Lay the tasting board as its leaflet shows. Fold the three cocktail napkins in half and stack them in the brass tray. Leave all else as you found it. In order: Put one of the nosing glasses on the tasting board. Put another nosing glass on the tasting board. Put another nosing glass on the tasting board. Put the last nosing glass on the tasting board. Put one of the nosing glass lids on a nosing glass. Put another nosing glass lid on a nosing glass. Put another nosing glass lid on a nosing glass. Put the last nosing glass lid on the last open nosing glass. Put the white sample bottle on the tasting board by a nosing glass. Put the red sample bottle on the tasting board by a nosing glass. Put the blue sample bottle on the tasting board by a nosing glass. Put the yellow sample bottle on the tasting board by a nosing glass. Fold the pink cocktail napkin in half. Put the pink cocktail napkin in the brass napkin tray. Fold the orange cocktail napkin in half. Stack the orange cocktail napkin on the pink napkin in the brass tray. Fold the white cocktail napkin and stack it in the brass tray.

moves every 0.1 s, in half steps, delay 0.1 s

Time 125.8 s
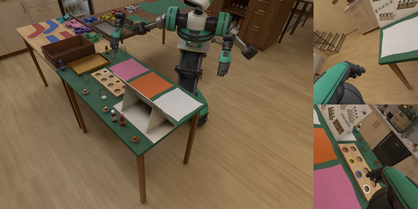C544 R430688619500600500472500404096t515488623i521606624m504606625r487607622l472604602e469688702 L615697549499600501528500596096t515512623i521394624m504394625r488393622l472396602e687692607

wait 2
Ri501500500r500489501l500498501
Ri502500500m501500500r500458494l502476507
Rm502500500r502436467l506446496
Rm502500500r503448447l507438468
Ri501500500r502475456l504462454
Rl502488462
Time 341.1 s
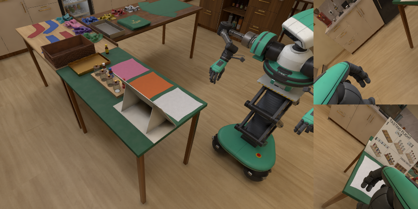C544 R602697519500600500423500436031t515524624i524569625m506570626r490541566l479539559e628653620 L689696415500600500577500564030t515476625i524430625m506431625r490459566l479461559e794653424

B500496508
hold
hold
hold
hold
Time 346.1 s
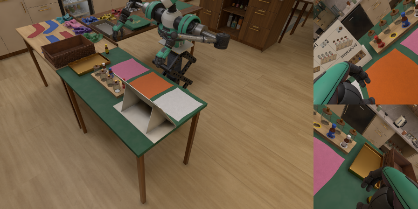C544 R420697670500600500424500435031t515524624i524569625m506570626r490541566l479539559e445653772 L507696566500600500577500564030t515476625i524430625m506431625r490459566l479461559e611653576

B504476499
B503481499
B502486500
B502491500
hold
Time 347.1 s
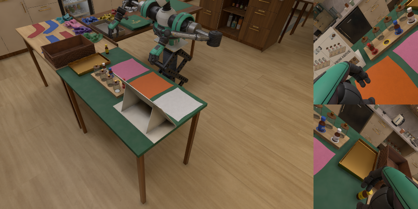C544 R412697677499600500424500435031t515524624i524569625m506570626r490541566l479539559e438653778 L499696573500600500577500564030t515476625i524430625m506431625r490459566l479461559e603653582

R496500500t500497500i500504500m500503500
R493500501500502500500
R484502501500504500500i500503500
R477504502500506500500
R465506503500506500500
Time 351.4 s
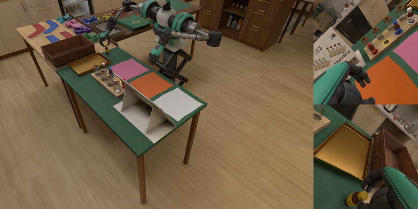C544 R389717678500600500415500448023t515527624i524566625m506565626r490541566l479539559e433663773 L499696573500600500577500564030t515476625i524430625m506431625r490459566l479461559e603653582

Rt500504500i500495500m500494500
Rt500504500i500495500m500494500
Rt500499500i500495500m500494499
Ri500495500m500500499
Ri500494500
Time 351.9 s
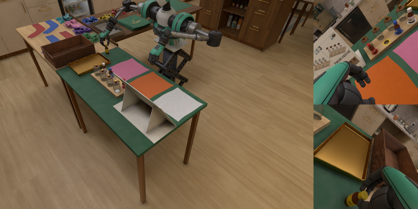C544 R389717678500600500415500448015t515529625i524559626m506557626r490541566l479539559e433663773 L499696573500600500577500564030t515476625i524430625m506431625r490459566l479461559e603653582

Rt500504499i500499499m500498499
Rt501509498i499498499m500495499r500500499
Rt501512497i499497498m500494498r500500497l501500497
Ri499495498
Rt501511497m500494497r500500497
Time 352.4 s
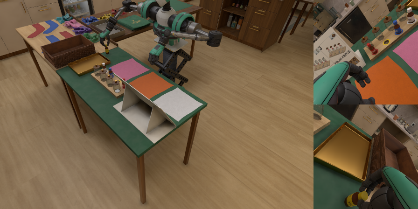C544 R389717678500600500415500448013t515530624i524558625m506557626r490540564l479539558e433663773 L499696573500600500577500564030t515476625i524430625m506431625r490459566l479461559e603653582

Rr500500497l501500498
Rl500500498
Rt501511497r500500497l500500498
R500496500t501512497i499495498l500500498
R502490501m499494497r500501497l500501498
R503476499m499493497l500501498
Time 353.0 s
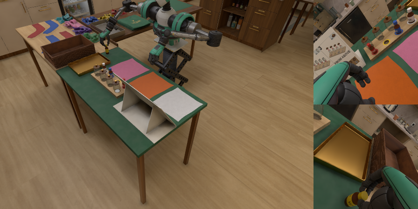C544 R389717678500600500415500448012t515530624i524557625m506557625r490540559l479539554e433663773 L499696573500600500577500564030t515476625i524430625m506431625r490459566l479461559e603653582

R504462497t501513497
R506450487500496500500i499494498r500501498l500501499
R515444474500492500500t501514496l500501499
R526452450500488500500t501515496i498493498m500492497
R537474429500482500500r499502499l500501499
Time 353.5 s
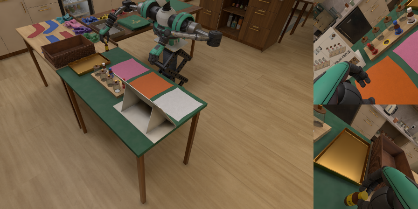C544 R392705673500600500417500443012t515530624i524558625m506557625r490542556l478541551e431665770 L499696574500600500577500564030t515476625i524430625m506431625r490459566l479461559e603653582

R543490416500478500500
R544498413500476500500
R545498411500478500500e470546424
R547500412500478500500
R546498413500478500500
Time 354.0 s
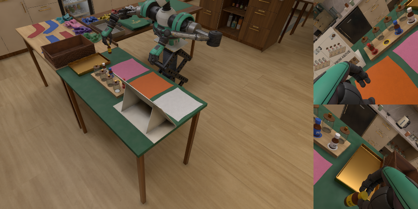C544 R402704653500600500429500430012t515531624i524558625m506557626r490543556l478542551e423679751 L499696573500600500577500564030t515476625i524430625m506431625r490459566l479461559e603653582

R546500413500476500500
R546500413500476500500
R547498412498476499500
R547498412498478499500
R546498413497478501500
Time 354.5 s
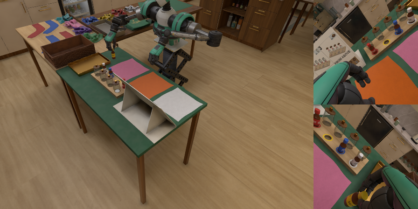C544 R414704631500600501445501417012t515531624i524558625m506557626r490543556l478542551e421685729 L499696573500600500577500564030t515476625i524430625m506431625r490459566l479461559e603653582

R546498413499478502500
R544498413499478502500
R546500413498478499500t501514496m500491496e508496424
R546498413498478499500
R543498412498476499500
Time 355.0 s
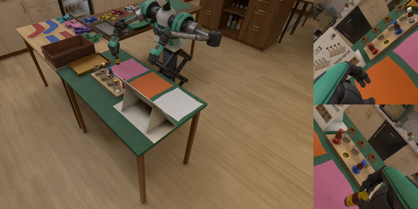C544 R426704609500600501462500407012t515530624i524558625m506557626r490543556l478542551e423685708 L499697573500600500577500564030t515476625i524430625m506431625r490459566l479461559e603653582

R537498409498476499500
R529500407497478501500
R518498407497478501500
R504500404498476499500
R491500404498476499500
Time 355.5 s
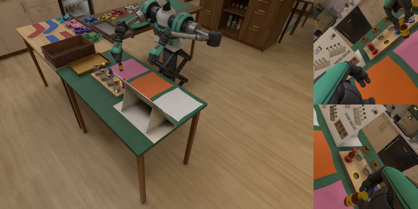C544 R434703585500600501482501402012t515530625i524558625m506557626r490543556l478542551e430681687 L499696573500600500577500564030t515476625i524430625m506431625r490459566l479461559e603653582

R483500407497478501500
R479500414497482501500
R484508432497486501500e546448438
R488520456497490501500e532462462
R490526480e515482483
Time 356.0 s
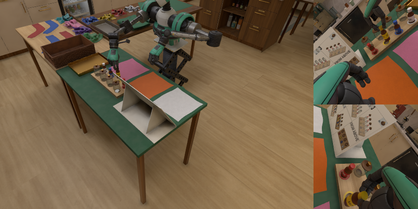C544 R430705563500600501500501400012t515530625i524558625m506557626r490543556l478542551e442669669 L499696573500600500577500564030t515476625i524430625m506431625r490459566l479461559e603653582

R493524492e504498497
R495512497e498500504
hold
hold
Rt500514496m499491495
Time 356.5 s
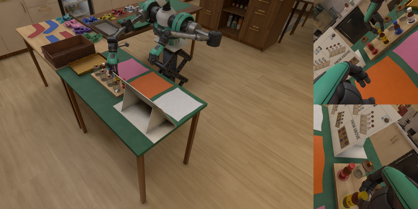C544 R429709562500600500500500400012t515530625i524558625m506557626r490543556l478542551e443669668 L499696573500600500577500564030t515476625i524430625m506431625r490459566l479461559e603653582

hold
hold
R499500502
R499502502
Re495492502
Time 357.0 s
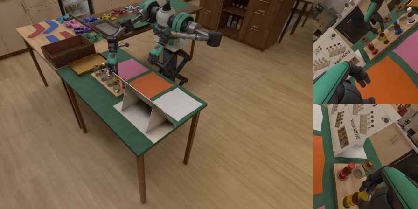C544 R429709562500600500500500400011t515530625i524557625m506556625r490543556l478542551e443669668 L499696573500600500577500564030t515476625i524430625m506431625r490459566l479461559e603653582

R500502500
R499504502
R500508500e497496501
R500508500e496492503
R500506500e497494501
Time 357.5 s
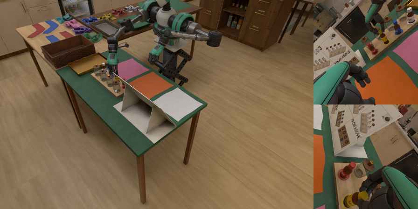C544 R429711562500600500500500400011t515530625i524557625m506556625r490543556l478542551e442667669 L499697573500600500577500564030t515476625i524430625m506431625r490459566l479461559e603653582

R499506502e499498502
R499508502e499498502
R500508500e499496502
R500508500e500498500
R500506500e499498502
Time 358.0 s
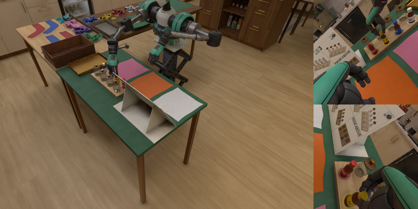C544 R429713562500600500500500400011t515530625i524557625m506556625r490543556l478542551e441667669 L499697573500600500577500564030t515476625i524430625m506431625r490459566l479461559e603653582

R500506500e499496502
R502506501e497496501
R500504500e499498502
R500504500e501498503
R500498500
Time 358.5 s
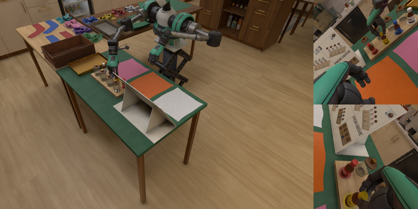C544 R429714562500600500500500400011t515530625i524557625m506556625r490543556l478542551e441666669 L499696573500600500577500564030t515476625i524430625m506431625r490459566l479461559e603653582

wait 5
R500500500t499510497i499496498m500494497
Rt500503499i500499499m500498499
Rt500499500i500501500m500501500
Rt500499500i500501500m500501500
Rt500498500i500502500m500502500
